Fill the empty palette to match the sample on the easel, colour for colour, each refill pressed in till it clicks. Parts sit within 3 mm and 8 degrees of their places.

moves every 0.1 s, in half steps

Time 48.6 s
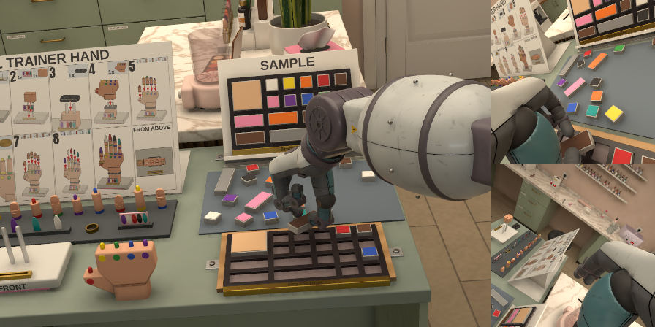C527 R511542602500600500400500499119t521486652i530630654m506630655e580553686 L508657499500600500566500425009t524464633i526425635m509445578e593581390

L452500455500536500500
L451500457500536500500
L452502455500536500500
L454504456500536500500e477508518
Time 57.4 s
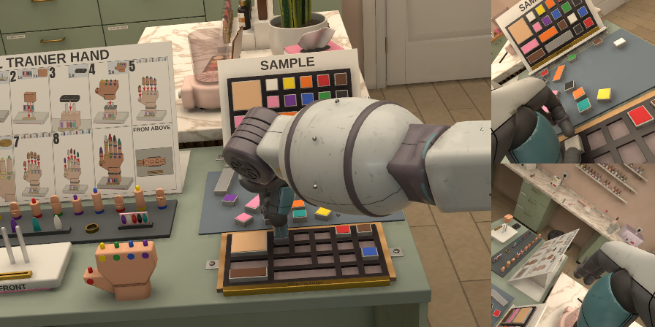C527 R511542602500600500400500499119t521486652i530630654m506630655e580553686 L499664503501600500508500400008t524463633i527425636m509445583e578587404

Lt500499500i500501500
Lt500501500i500499500
hold
Lt500501500i500498500
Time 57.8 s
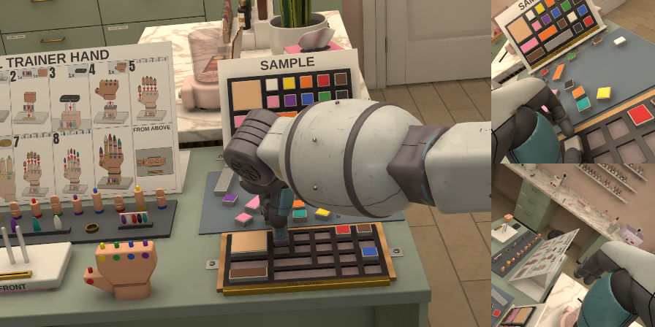C527 R511542602500600500400500499119t521486652i530630654m506630655e580553686 L499664503501600500508500400009t524464633i527424636m509445583e578587404

Lt500503500i499494500m500500504
Lt500504500i499494499m500500506
Lt500502500m500500507
Lt501499500m500500505
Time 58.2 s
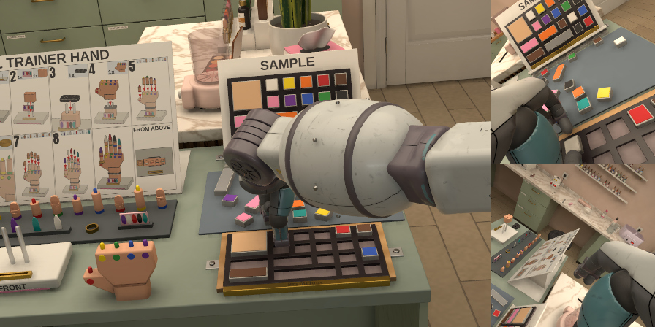C527 R511542602500600500400500499119t521486652i530630654m506630655e580553686 L499664503501600500508500400015t524467633i526418635m509446590e578587404

L499492502504500500500m500500503
L499484506511500500500t500499500m500500502
L499488517518498504500
L500498526520498504500
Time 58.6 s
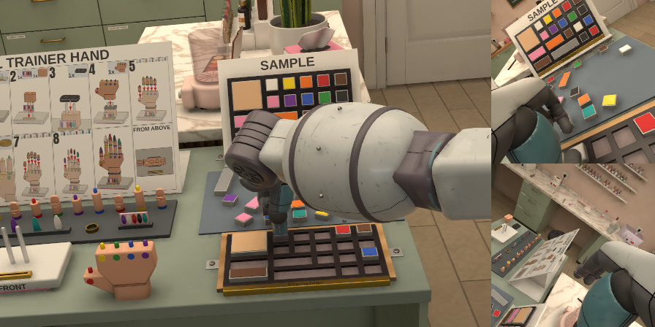C527 R511542602500600500400500499119t521486652i530630654m506630655e580553686 L499662506500600509509509401013t524466633i526418635m509446592e579589403

L500520520513500501500
L499534508e499518506
L499528502502500501500e498510504
hold
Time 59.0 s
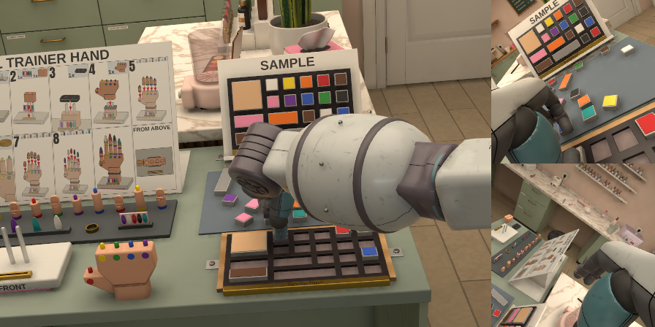C527 R512542602500600500400500499119t521486652i530630654m506630655e580553686 L499664507498599513508513401012t524465631i526418635m509446593e580592403

hold
hold
L501500503
L500482504503502499500
